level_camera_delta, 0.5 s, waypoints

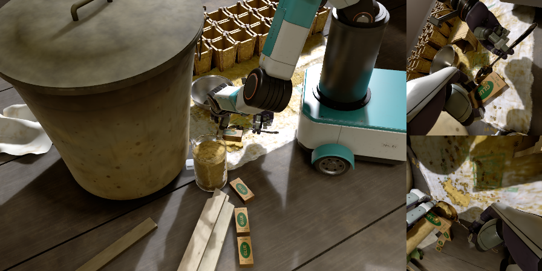R 146 1118 1083, -19 6 -98, -3 100 7, 0, tips 15 41 121, 24 53 121, 6 55 122, -8 29 64, -17 31 56. L 18 1112 1070, -16 96 -24, -18 -27 -95, 36, tips 15 -19 122, 24 -71 123, 6 -71 122, -8 -28 65, -16 -31 57. Camera 1204, -3 72 69, 100 4 0

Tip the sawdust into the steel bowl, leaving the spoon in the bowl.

R498500499501500499500t502511495i499495498m500495498r500500499l501500501 L499501497500500500485t501490498i499508499m500504499r500500498l501500501
